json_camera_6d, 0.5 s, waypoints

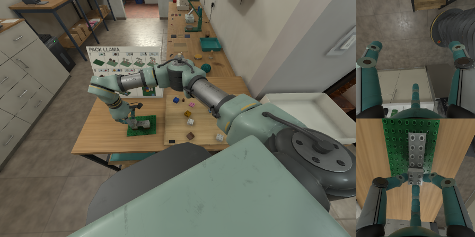R -251 18 620, 6 53 85, -37 80 -48, 23, tips 0 -25 146, 20 12 146, -9 5 141. L -519 180 205, 0 56 83, 89 -37 25, 142, tips 0 82 147, 71 -41 147, -71 -41 147. Base. Head -27 56. Camera 1439, 0 -56 -83
{"right": {"position": [-0.251, 0.018, 0.620], "rotation": [0.926, 0.290, -0.243, -0.374, 0.796, -0.476], "gripper": 0.023, "thumb": [0.000, -0.025, 0.146], "index": [0.020, 0.012, 0.146], "middle": [-0.009, 0.005, 0.141]}, "left": {"position": [-0.519, 0.180, 0.205], "rotation": [-0.452, -0.741, 0.497, 0.892, -0.375, 0.252], "gripper": 0.142, "thumb": [0.000, 0.082, 0.147], "index": [0.071, -0.041, 0.147], "middle": [-0.071, -0.041, 0.147]}, "base": [0.000, 0.000, 0.000], "head": [-0.468, 0.978]}

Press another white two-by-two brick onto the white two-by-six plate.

{"right": {"position": [-0.251, 0.026, 0.632], "rotation": [0.922, 0.298, -0.246, -0.382, 0.791, -0.477], "gripper": 0.008, "thumb": [0.000, -0.011, 0.141], "index": [0.006, -0.006, 0.136], "middle": [-0.006, 0.004, 0.140]}, "left": {"position": [-0.519, 0.180, 0.206], "rotation": [-0.452, -0.742, 0.496, 0.892, -0.374, 0.253], "gripper": 0.142, "thumb": [0.000, 0.082, 0.147], "index": [0.071, -0.041, 0.147], "middle": [-0.071, -0.041, 0.147]}, "base": [0.000, 0.000, 0.000], "head": [-0.460, 0.978]}
